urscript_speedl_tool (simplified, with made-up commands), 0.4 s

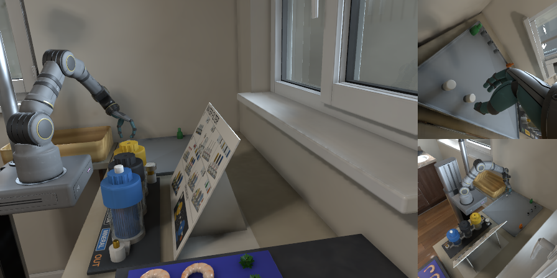R -392 379 1349, -3 98 -21, 99 0 -12, 36, tips 13 15 105, 18 64 105, 3 64 105. Base. Camera 449, -2 29 96, 100 5 0

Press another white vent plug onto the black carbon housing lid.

speedl(in_tool([0.002, 0.002, 0.037, 0.00, 0.00, 0.00]), a=5)
rq_move(140)
set_thumb([0.000, 0.000, 0.000])
set_index([0.000, 0.000, 0.000])
set_middle([0.000, 0.000, 0.000])
set_base([0.000, 0.000, 0.000])
